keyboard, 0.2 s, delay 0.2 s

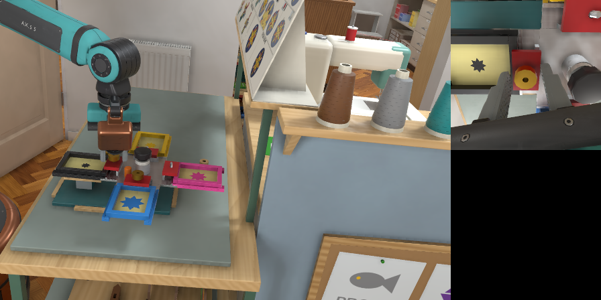R -198 511 901, -1 100 0, 97 1 23, 37. Camera 620, 5 46 89, 99 -11 0

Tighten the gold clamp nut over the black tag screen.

> q23
